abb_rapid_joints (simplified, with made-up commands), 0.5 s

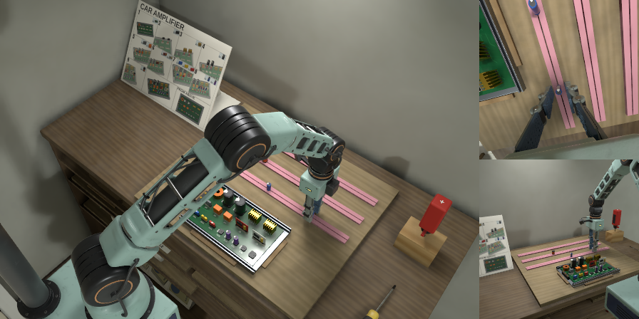R joints 23 48 11 87 -11 46 -98, 569 -153 54, 0 0 -100, 100 -1 0, 27. Torso joints 382. Base. Camera -132 -469 1170, 49 41 -77, 63 -77 0
MoveAbsJ [23.2,47.9,10.7,87.3,-10.8,46.0,-98.0], v10, fine, tool0;
g_MoveTo 27.5;
Set_torso [381.8];
Set_base [0.0,0.0,0.0];

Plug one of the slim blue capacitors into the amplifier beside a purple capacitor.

g_MoveTo 0.7;
Set_base [0.1,0.0,0.0];
